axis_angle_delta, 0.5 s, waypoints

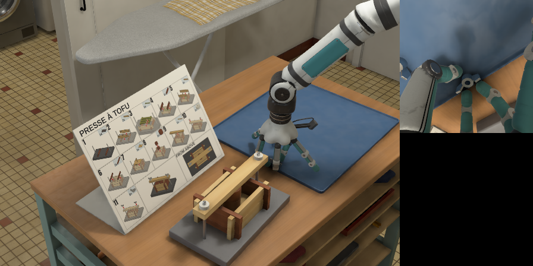R 538 391 24, 0 1 -100, -8 100 1, 31, tips 0 -23 147, 113 -37 129, 14 19 146, -14 20 147, -113 -36 129. Base. Camera -327 1423 1086, 62 -53 -59, -65 -76 -1

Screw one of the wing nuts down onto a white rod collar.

position: -0.1 0.2 0.5; rotation: -0.43 0.00 0.90 1.5; gripper: 3.0; thumb: 0.0 0.0 -0.1; index: -0.1 0.0 0.1; middle: 0.0 0.0 0.1; ring: 0.0 -0.2 -0.1; little: 0.0 0.0 0.1
base: 0.0 0.1 0.0
